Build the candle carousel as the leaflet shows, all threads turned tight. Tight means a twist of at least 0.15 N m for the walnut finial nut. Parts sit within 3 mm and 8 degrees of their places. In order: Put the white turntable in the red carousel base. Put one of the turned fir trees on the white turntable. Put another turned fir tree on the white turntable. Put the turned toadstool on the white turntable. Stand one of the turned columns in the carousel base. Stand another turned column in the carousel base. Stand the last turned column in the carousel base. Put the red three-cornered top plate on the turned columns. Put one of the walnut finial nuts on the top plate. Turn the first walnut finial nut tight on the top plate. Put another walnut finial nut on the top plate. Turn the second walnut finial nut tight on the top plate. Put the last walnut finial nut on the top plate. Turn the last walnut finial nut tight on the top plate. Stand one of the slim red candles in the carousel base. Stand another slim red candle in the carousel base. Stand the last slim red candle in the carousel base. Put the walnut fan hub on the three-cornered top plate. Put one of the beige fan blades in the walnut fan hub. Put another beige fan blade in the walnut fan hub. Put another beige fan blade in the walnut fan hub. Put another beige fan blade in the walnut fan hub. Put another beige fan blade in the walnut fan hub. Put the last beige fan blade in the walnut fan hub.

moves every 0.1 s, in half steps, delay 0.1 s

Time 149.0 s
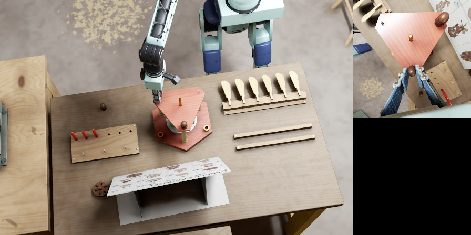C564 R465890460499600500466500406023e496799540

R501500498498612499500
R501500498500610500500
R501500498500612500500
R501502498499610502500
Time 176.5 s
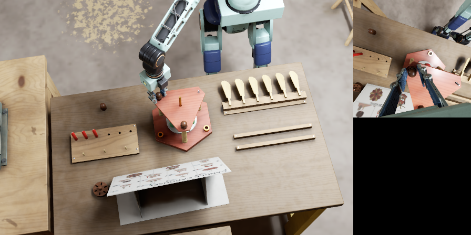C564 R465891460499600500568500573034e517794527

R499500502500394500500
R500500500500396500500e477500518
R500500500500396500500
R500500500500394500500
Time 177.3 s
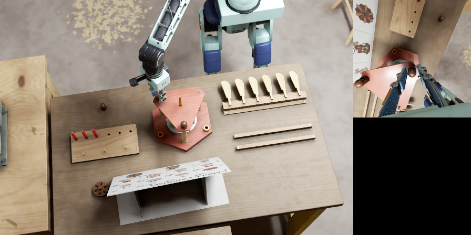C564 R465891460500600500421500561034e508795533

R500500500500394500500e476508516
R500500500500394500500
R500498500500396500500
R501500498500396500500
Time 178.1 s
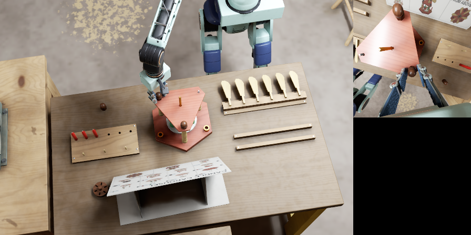C564 R465891460499600500439500421034e498798539

R500500500500436500500
R500500500500474500500
R500500500500496500500
R501500498500500500466
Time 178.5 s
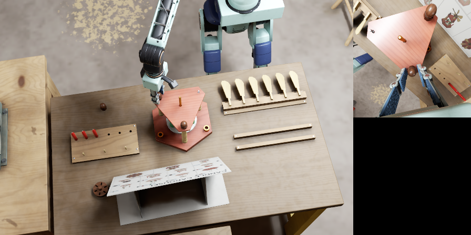C564 R465891460499600500465500406034e497799540

hold
hold
hold
hold
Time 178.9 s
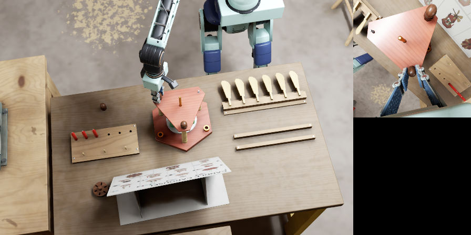C564 R465891460499600500465500406023e497799540

hold
R500500500498506499500
R500502500498542499500
R500502500500586500500e512494492
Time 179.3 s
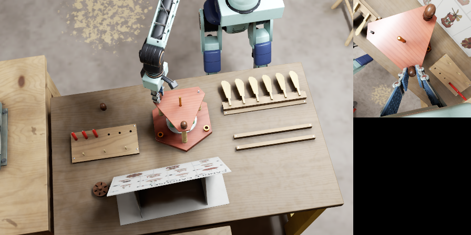C564 R465891460500600500453500412023e498798539

R500502500500606500500
R500502500500610500500
R500502500500612500500
R500502500500610500500
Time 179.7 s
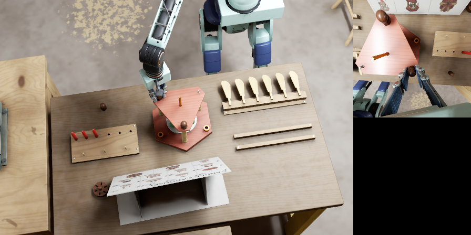C564 R465891460500600500403500474023e502796536

R500502500500610500500
R500502500499612502500e518492488
R500502500499612502500
R500502500500612500500
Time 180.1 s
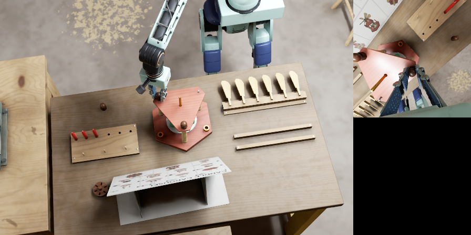C564 R465891460500600500416500554023e507795534

R500502500500610500500
R500504500500610500500
R500504500500610500500
R500504500500612500500
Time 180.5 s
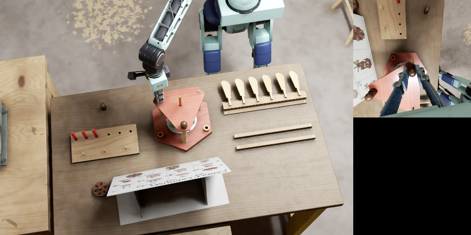C564 R465891460500600500483500599023e512794530

R500504500500600500500e515498491
R500504500500586500500
R499504502500572500500
R499504502500558500500
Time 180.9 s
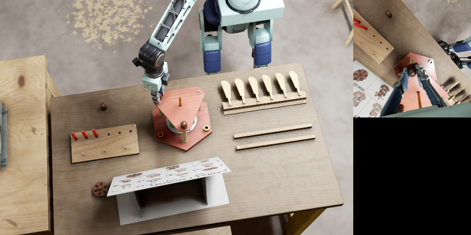C564 R465891460500600500547500588023e515793528

R499504502500546500500
R499504502500540500500
R499504502500536500500
R499504502500532500500
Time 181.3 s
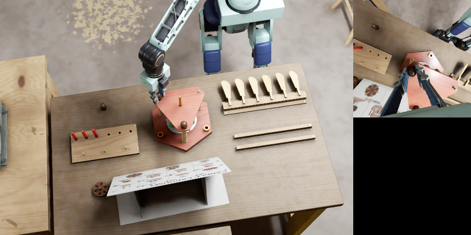C564 R465891460500600500571500570023e516793527

R499504502500524500500
R499504502500516500500
R499504502500512500500
R500500500500498500500
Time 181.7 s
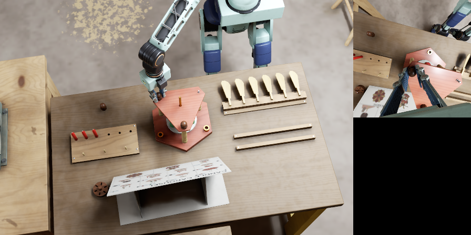C564 R465891460500600499580501560023e517793526

hold
hold
hold
hold
R500500500500498500512
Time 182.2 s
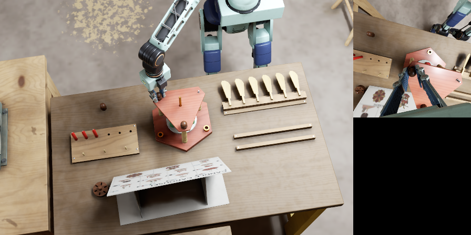C564 R465891460500600499579501561023e517793526

hold
hold
hold
R500498500
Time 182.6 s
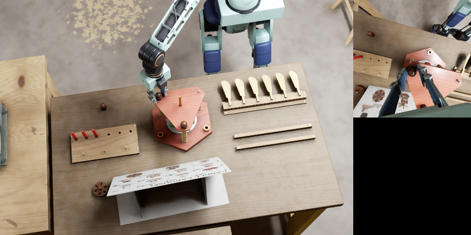C564 R465891460500600500579501562035e517793526

R500480500500494500500
R500460500500484500500
R505446509500464500500
R510442517500444500500
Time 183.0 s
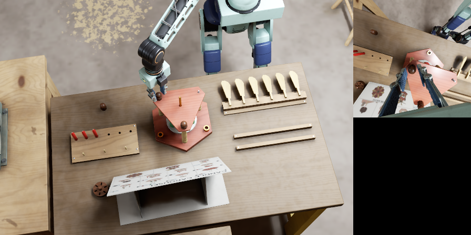C564 R465885460500600499573501569035e518792527

R518458529502434501500
R526480541502432501500
R536508554502436501500
R540528565500444500500
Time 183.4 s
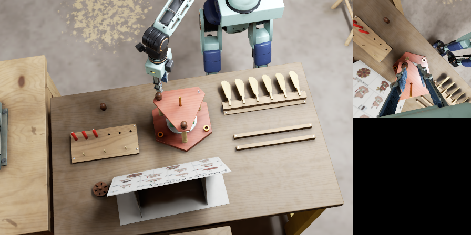C564 R470879469499600500527500596035e522784538

R539534562500450500500
R532530553502454501500
R519522532502464501500
R508516512503478499500
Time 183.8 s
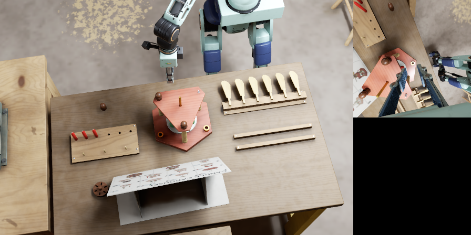C564 R477885480498600500496500600035e526779545

R503508503503490499500
hold
hold
hold
